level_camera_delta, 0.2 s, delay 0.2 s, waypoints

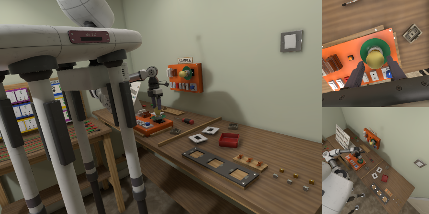R -66 324 1199, 0 100 0, 52 0 -85, 53. Base. Camera 465, -3 26 96, 99 13 0

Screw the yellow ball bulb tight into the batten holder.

R500430500500500500500 B500500500
